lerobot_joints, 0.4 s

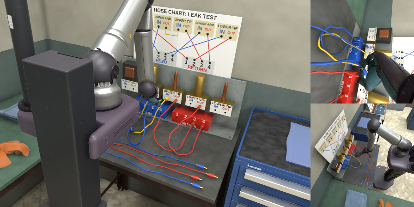R joints -6 61 -8 119 -18 -55 -51, 539 15 164, 58 -38 -72, 52 85 -3, 3, tips 18 33 106, 18 59 107, 7 45 62, -10 43 56, -22 42 50. Torso joints 908. Base. Camera -553 -469 802, 80 36 -47, 44 -90 5
{"j1.pos": -5.9, "j2.pos": 60.6, "j3.pos": -7.9, "j4.pos": 119.2, "j5.pos": -18.1, "j6.pos": -55.2, "j7.pos": -50.9, "grip.pos": 4, "thumb_x.pos": 17.7, "thumb_y.pos": 33.4, "thumb_z.pos": 105.8, "index_x.pos": 18.4, "index_y.pos": 58.8, "index_z.pos": 107.4, "middle_x.pos": 6.5, "middle_y.pos": 44.9, "middle_z.pos": 62.3, "ring_x.pos": -10.3, "ring_y.pos": 43.0, "ring_z.pos": 55.9, "little_x.pos": -22.0, "little_y.pos": 42.0, "little_z.pos": 50.4, "t1.pos": 908.0, "forward.pos": 0.0, "left.pos": 0.0, "turn_left.pos": 0.0}

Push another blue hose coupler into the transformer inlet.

{"j1.pos": -12.8, "j2.pos": 60.4, "j3.pos": -2.8, "j4.pos": 110.0, "j5.pos": -23.3, "j6.pos": -44.7, "j7.pos": -49.4, "grip.pos": 0, "thumb_x.pos": 18.4, "thumb_y.pos": 37.8, "thumb_z.pos": 103.3, "index_x.pos": 19.8, "index_y.pos": 51.0, "index_z.pos": 103.3, "middle_x.pos": 6.5, "middle_y.pos": 45.0, "middle_z.pos": 62.7, "ring_x.pos": -10.4, "ring_y.pos": 43.1, "ring_z.pos": 56.1, "little_x.pos": -21.6, "little_y.pos": 41.9, "little_z.pos": 50.4, "t1.pos": 907.9, "forward.pos": 0.0, "left.pos": 0.0, "turn_left.pos": 0.0}
